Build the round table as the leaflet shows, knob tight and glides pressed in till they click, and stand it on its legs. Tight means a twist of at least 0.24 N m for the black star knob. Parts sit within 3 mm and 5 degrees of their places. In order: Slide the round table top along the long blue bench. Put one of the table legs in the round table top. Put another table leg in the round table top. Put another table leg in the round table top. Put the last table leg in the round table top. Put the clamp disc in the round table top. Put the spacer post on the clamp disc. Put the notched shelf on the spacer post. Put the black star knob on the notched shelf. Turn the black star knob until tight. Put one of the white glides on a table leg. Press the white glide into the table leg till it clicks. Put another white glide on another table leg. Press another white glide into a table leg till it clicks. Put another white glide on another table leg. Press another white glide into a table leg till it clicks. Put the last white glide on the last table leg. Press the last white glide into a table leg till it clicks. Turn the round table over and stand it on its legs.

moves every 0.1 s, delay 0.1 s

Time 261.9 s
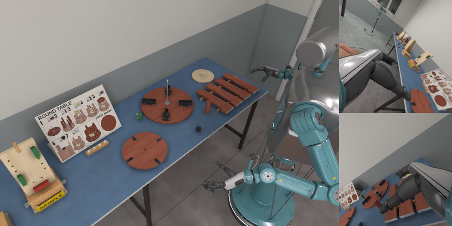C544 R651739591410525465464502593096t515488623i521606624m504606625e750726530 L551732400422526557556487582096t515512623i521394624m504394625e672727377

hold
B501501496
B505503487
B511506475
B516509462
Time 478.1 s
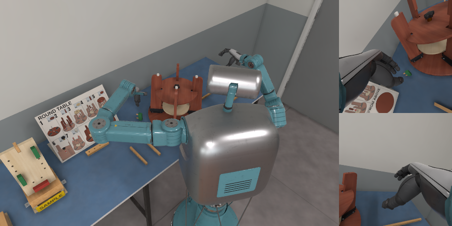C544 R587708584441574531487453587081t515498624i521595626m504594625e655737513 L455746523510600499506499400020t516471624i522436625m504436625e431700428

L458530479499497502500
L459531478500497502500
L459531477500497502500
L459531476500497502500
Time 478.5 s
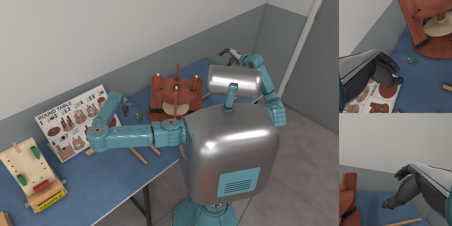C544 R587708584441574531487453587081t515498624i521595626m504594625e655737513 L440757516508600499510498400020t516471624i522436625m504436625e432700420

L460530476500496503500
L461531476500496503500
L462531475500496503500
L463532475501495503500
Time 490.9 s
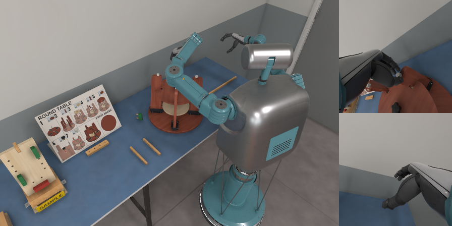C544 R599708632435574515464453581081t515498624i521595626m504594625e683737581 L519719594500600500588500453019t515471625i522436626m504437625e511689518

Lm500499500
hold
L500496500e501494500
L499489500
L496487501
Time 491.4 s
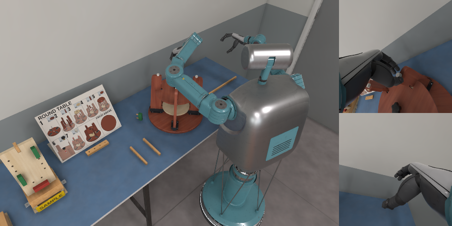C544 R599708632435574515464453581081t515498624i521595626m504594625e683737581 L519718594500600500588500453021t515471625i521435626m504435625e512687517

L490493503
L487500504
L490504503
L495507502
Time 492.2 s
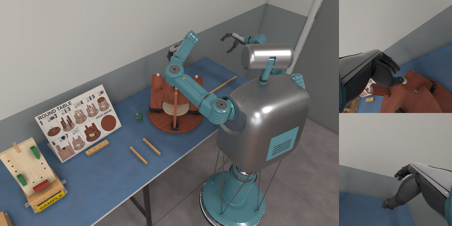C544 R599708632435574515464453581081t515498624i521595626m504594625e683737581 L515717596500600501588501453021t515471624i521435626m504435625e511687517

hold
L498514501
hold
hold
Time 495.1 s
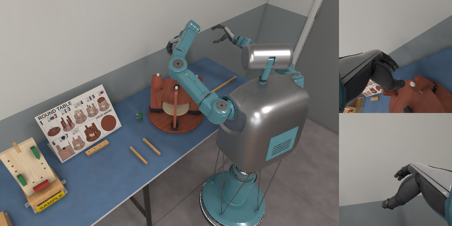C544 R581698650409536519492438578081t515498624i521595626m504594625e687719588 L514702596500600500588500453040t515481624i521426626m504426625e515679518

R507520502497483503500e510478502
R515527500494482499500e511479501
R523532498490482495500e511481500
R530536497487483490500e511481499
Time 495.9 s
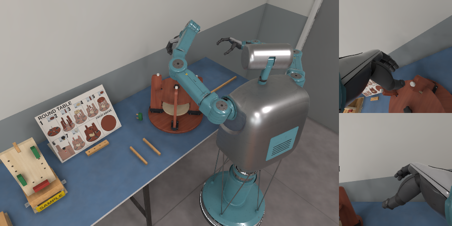C544 R602725647417545467450469581081t515498624i521595626m504595625e696702587 L514702596500600500588500453040t515481624i521426626m504426625e515679518

R532522497487495489500
R525516498490497491500
R517510498493499494500
R509505499
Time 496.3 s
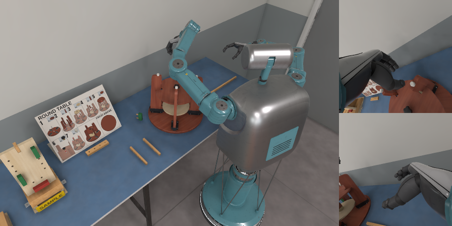C544 R614732645425549456444488582081t515498624i521595626m504595625e699700587 L514702596500600500588500453040t515481624i521426626m504426625e515679518

R503502500499500499500
hold
hold
hold
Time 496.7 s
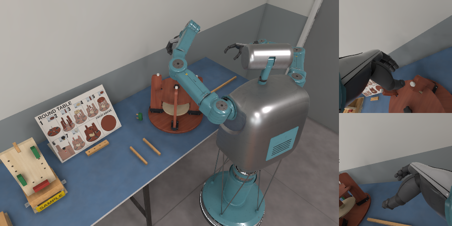C544 R614733645425549455444490582081t515498624i521595626m504595625e699700586 L514702596500600500588500453040t515481624i521426626m504426625e515679518

hold
B500498505
B499494515
B498490526
B498487536
B498483545
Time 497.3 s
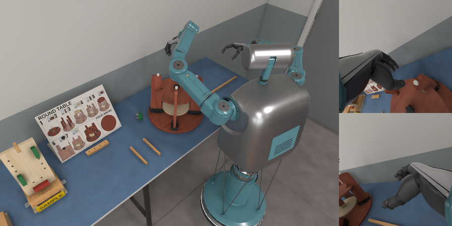C544 R609733645427549452440489580081t515498624i521595626m504595625e696699590 L512702592500600500590500457040t515481624i521426626m504426625e516679514

B498479554
B497476561
B497475567
B497473572
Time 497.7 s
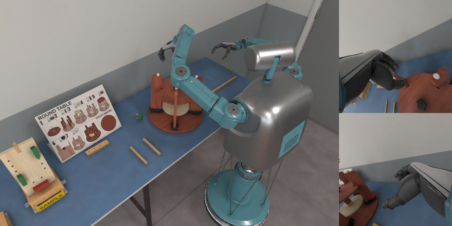C544 R590733644436549441428490569081t515498624i521595626m504595625e684699603 L502702576500600500596500472040t515481624i521426626m504426625e518679500

B497471576
R500500500 B497470578
B497470579
B497471578
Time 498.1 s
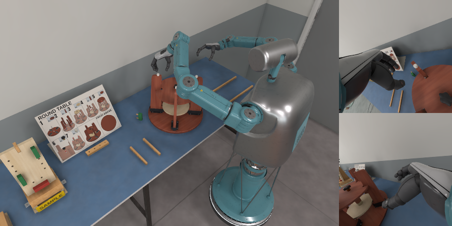C544 R563732636451549428415490551081t515498624i521595626m504595625e664699619 L493702550500600500600500495040t515481624i521426626m504426625e526679480

B497472575
B497473571
B498475566
B498478559
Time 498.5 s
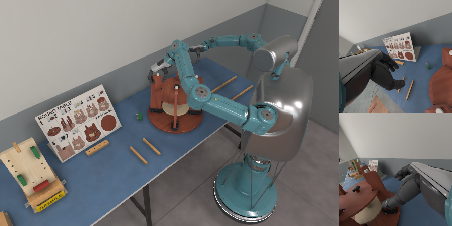C544 R538732623469549419405490530081t515498624i521595626m504595625e641699629 L490702522500600500598500518040t515481624i521426626m504426625e539679462

B498481551
B497484543
B498487534
B499491524
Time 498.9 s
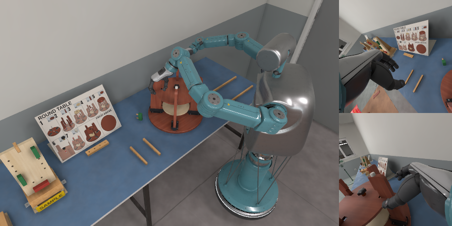C544 R522732609484549415401490513081t515498624i521595626m504595625e621699633 L492702502500600500594500535040t515481624i521426626m504426625e551679450

B499495513
hold
hold
hold
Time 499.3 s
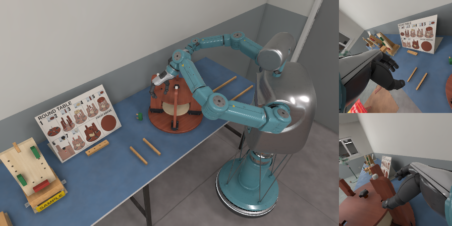C544 R519732606487549414401489509081t515498624i521595626m504595625e619699633 L493702498500600500593500538040t515481624i521426626m504426625e553679449

hold
hold
hold
R500502500 L500502500
R499508500e500509501 L499508500e495516502
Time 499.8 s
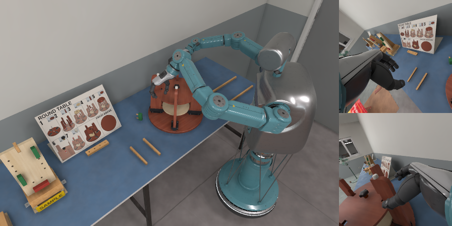C544 R519732606486549414401489510081t515498624i521595626m504595625e619699633 L493702498500600500593500538040t515481624i521426626m504426625e553679449

R499516500e500519503 L498516500e491531504
R499524501500500499500e500525505 L498524501500500499500e489539504
R499527501e500528505 L499528501e489542504
R500523500e501525505 L500524500e490536503
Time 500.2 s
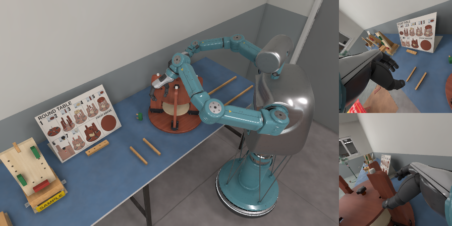C544 R519740606487549414401490510081t515498624i521595626m504595625e618709635 L492710498501600500593499538040t515481624i521426626m504426625e549694450

R500520500e501522505 L500520500e492529502
R500519500e500521505 L500519500e492524500
R500521500e501523505 L499521500e492521498
R499519500e501522505 L499519500e493517496
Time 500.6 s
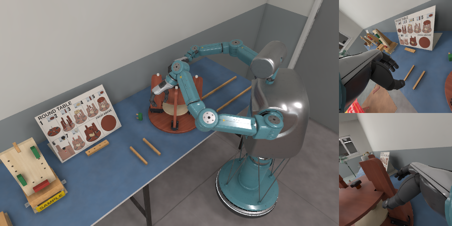C544 R519748606487549414401490510081t515498624i521595626m504595625e619716636 L492718498501600500593499538040t515481624i521426626m504426625e546703450

R500518500e501521505 L500518500e493514495
R500518500e501522505 L501519500e493514494
R500519500e501523505 L501519500e493514494
R501520500e502523505 L501519499e493514494
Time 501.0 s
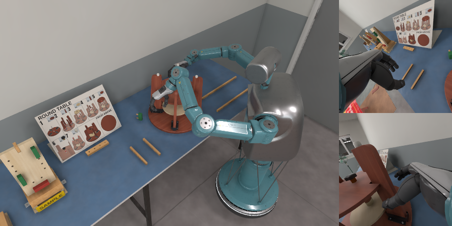C544 R519757606487549414401490510081t515498624i521595626m504595625e619728639 L492727498501600500593499538040t515481624i521426626m504426625e543711447

R501517499e503522505 L501517499e494512494
R501511500e503520505 L501511499e494509496
R501503500500500501500e503514504 L502504500500500500500e496505498
L502500500
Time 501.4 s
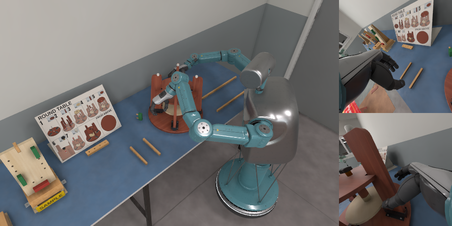C544 R519763606487549414401490510081t515498624i521595626m504595625e621736641 L493733498501600500593499538040t515481624i521426626m504426625e540715445

L501498500
hold
hold
hold
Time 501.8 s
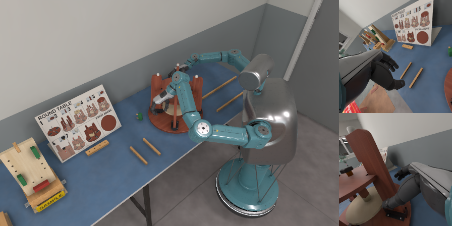C544 R519763606486549414401489510081t515498624i521595626m504595625e621736641 L493733498501600500593499538040t515481624i521426626m504426625e540715445

R502516515499501501500t500506500i500496500m500495500 L494507502500510507500e501500486
R504532528499501503500t500511500i500490500m500489500 L488514504500521514500e502507471
R504540530498501500500t500513500i500489500m500488500 L486518505499526516500e503514466
R502537521496500496500t500512500i500489500m500488500 L487518505499526516500e503521469
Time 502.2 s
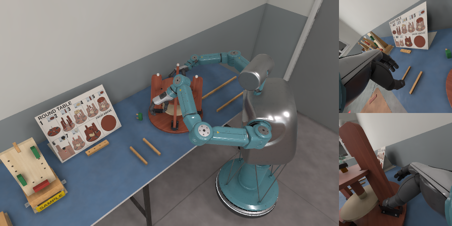C544 R520769612485548414401487511071t515504624i521590626m504589625e621739641 L490735499491600500597509524040t515481624i521426626m504426625e541716440

R499522510492496494500t500511500i500489500m500489500 L490517504499525517500e504527470
R496508499489492494500t500503500i500498500m500499500 L493517503499525517500e507526468
R493504489490491494500t501513498i500492499m500496499 L496516503498525517500
R492507483493493495500t500501500i500497500m500498500 L499515503498525517500
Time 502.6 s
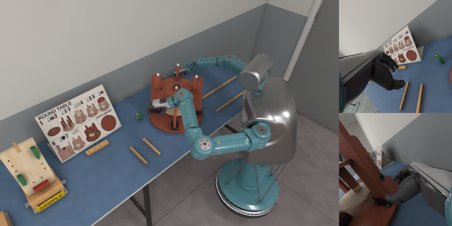C544 R520779616494538408400496505046t515516624i521578626m504578625e610746635 L485743501466594506592535484040t515481624i521426626m504426625e544727424

R495506488497496496500t500504500i500495500m500497500 L501515503498525517500
R498502495t501513498i500489498m500494499 L502515502497525517500
Rt500499500i500501500m500499500 L505515501497525517500
L506515501498525518500
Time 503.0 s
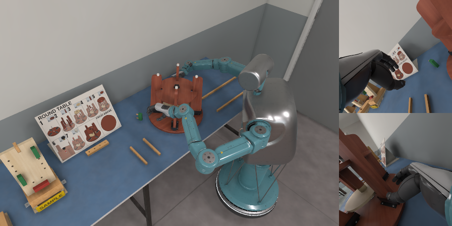C544 R518780612501534406400501500027t516527623i521568624m504572624e606747633 L485749503448583518569554452040t515481624i521426626m504426625e550735412

Ri500506501 L507515500498525518500
L509515500497525518500
L511514500497524518500
L512515499498524518500
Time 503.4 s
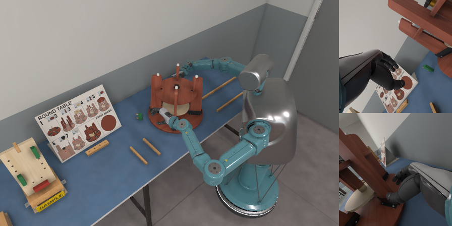C544 R518780612501534406400501500039t515520624i521574625m504574625e606747633 L488754503437569535532564430040t515481624i521426626m504426625e557740403

L512515498498524518500
L513515498498525518500
L515514499497525518500e503502497
L515514498497524518500e501504500
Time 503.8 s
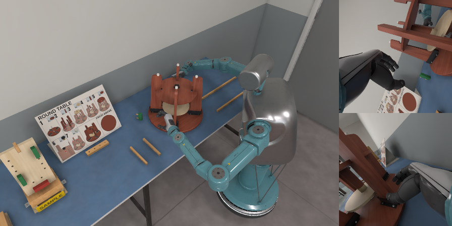C544 R518780612501534406400501500039t515520624i521574625m504574625e606747633 L493760503437554556488565424040t515481624i521426626m504426625e560742400

L515515498497524517500
L515514498497525517500
L515514499497525518500
L515513500497525518500
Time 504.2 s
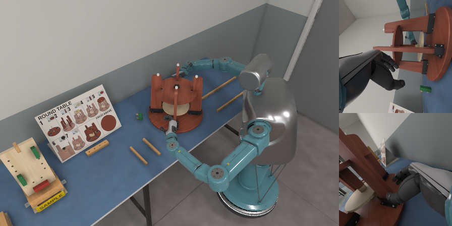C544 R518780612501534406400501500039t515520624i521574625m504574625e606747633 L500765503447542574447553433040t515481624i521426626m504426625e558744402

L515512502497525517500
L515512505497524517500
L514512508496524517500
L514513512496525517500
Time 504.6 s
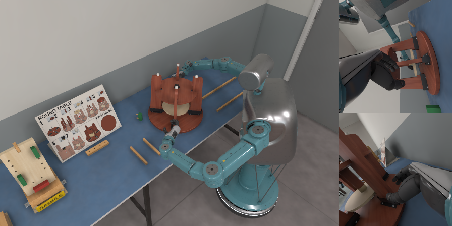C544 R518780612501534406400501500039t515520624i521574625m504574625e606747633 L507771505466533588416532456040t515481624i521426626m504426625e553745410

L514513518496525517500
L514514523497524517500
L512518524497521515500
L509521521497517511500
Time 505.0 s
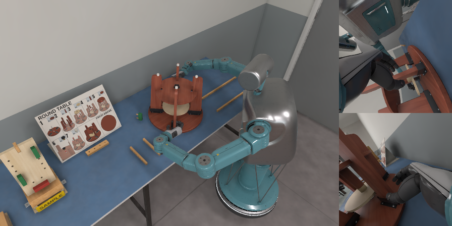C544 R518780612501534406400501500039t515520624i521574625m504574625e606747633 L513775511488532594402511484040t515481624i521426626m504426625e547745421

L505515513498509506500
hold
L501500500500500501500
hold
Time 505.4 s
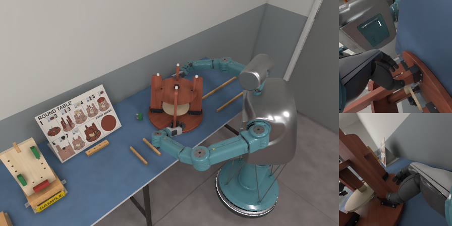C544 R518780612501534406400501500039t515520624i521574625m504574625e606747633 L516781517499534594400500499040t515481624i521426626m504426625e543747430

hold
R500505489i500499500 L499504512t500499500i500502500
R500509477t501508499i500495499m500498500 L499509524t500492499i500506499m500503499
R500512469t500502500i500498500 L500512533t500498500i500503500m500502500
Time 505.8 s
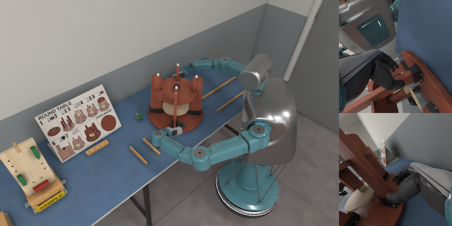C544 R518781609501534406400501499038t515520624i521573625m504574625e608748634 L516782520499534594400499500039t515480624i521427626m504426625e543748434

R500512466t500505500i500497500 L500512534t500496500i500504499m500502500
R501511467t501513497i500491498m500495499 L500512532t501488498i500509498m500505499e496504531
R501510472t500501500i500499500m500499500 L500511528t500499500i500501500m500501500
R501508479t500506499i500495499m500497500 L500507521t500494499i500503500m500503500
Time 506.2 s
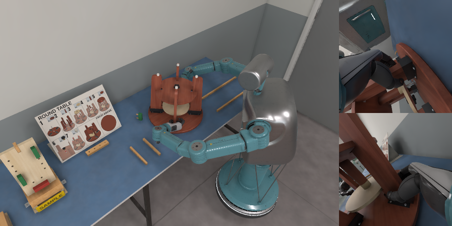C544 R519786595501534406400501499022t516530623i521566624m504570624e610750634 L516787534500534594400500500023t516471623i521435624m504430624e541750447

R500505485t499492502i500504501m500501501 L500506515t499507501i500495501m500499501
R500504489 L499504511
R500504492t500494501 L500503509
R500502495 L500501505
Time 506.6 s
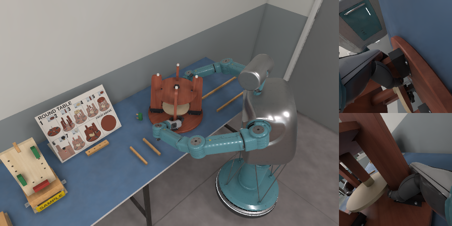C544 R519788590501534406400501500029t515525624i521568625m504570625e610751634 L516790539499534594400500499029t515475624i521431625m504430625e541751451

hold
R500501497500499500500
Rt500505500i500496500m500495500 Lt500496500i500504500m500505500
hold
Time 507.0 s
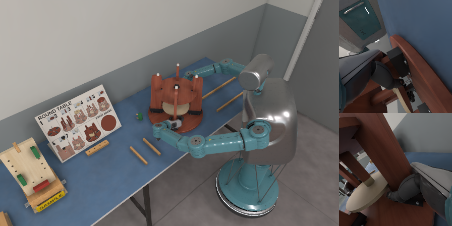C544 R518789589501534406400501500029t515524624i521569625m504569625e610751634 L516790540499533594400499499030t515476624i521431625m504431625e542751452

Ri500496500m500495500 Lt500496500i500504500m500505500
Rt500504500i500496500m500495500 Lt500497500i500504500m500505500
Rt500504500i500496500m500495500 Lt500497500i500504500m500505500
Ri500496500m500499500 Lt500497501i500499500m500506500
